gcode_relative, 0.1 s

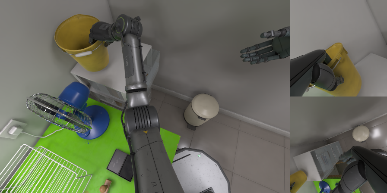R 546 -285 1143, 31 93 -20, 21 -27 -94, 114, tips 18 -13 147, 25 124 148, 5 125 149, -15 125 145, -33 123 122. L 885 259 1066, 29 23 -93, -72 -58 -37, 0, tips 19 -47 147, 20 -63 149, 5 -60 147, -14 -57 143, -32 -69 130. Camera 323 241 1542, 40 -12 -91, -37 -93 -4

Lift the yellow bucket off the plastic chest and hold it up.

G4 P0
